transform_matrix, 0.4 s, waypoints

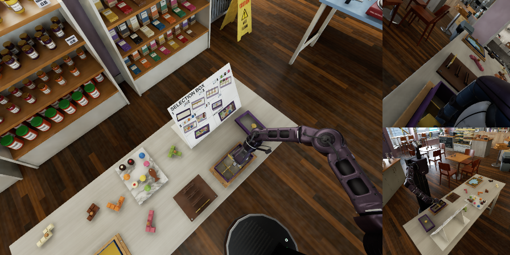R 503 -194 61, 0 14 -99, 7 99 14, 0, tips 12 36 104, 19 44 105, 4 44 105, -8 36 47, -18 35 42. Base. Camera 472 106 1008, 34 -27 -90, -72 -69 -6
matrix: -0.998 0.068 -0.001 0.503 0.067 0.988 0.142 -0.194 0.011 0.142 -0.990 0.061; gripper: 0.000; thumb: 0.012 0.036 0.104; index: 0.019 0.044 0.105; middle: 0.004 0.044 0.105; ring: -0.008 0.036 0.047; little: -0.018 0.035 0.042
base: 0.000 0.000 0.000

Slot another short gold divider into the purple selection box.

matrix: -0.998 0.056 -0.003 0.503 0.055 0.989 0.140 -0.195 0.011 0.140 -0.990 0.050; thumb: 0.014 0.064 0.089; index: 0.016 0.029 0.098; middle: 0.004 0.031 0.097; ring: -0.009 0.036 0.047; little: -0.018 0.034 0.043
